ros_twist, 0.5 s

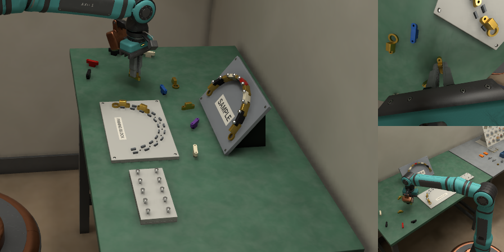R 540 369 63, 0 0 -100, -57 -82 0, 10. Camera 738 -1435 1027, 0 84 -54, 99 6 9

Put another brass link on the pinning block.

twist: {linear: {x: 0.102, y: -0.206, z: 0.010}, angular: {x: 0.01, y: 0.00, z: -0.42}}
gripper: {position: 0.000}
